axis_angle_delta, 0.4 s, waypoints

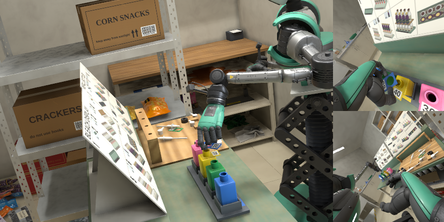R 197 -5 183, -59 81 -1, 81 59 -1, 51, tips 15 14 124, 24 80 126, 6 80 125, -10 40 66, -21 39 60. L 289 622 141, 1 0 -100, -17 -99 0, 20, tips 17 -22 107, 17 -70 107, 6 -45 65, -10 -42 58, -22 -41 52. Base. Camera -63 1716 707, 38 -86 -34, -93 -34 -17

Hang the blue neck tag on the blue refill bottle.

right position: 0.0 0.0 0.0; gripper: 5.1; thumb: 0.0 0.0 0.0; index: 0.0 0.0 0.0; middle: -0.1 -0.1 0.0; ring: 0.0 0.0 0.0; little: 0.0 0.0 0.0
left position: -5.9 10.0 -0.2; rotation: 0.01 0.02 1.00 31.5; gripper: 0.6; thumb: -0.1 -0.3 -0.1; index: 0.1 0.4 -0.1; middle: 0.0 0.0 0.0; ring: 0.0 0.0 0.0; little: 0.0 0.0 0.1
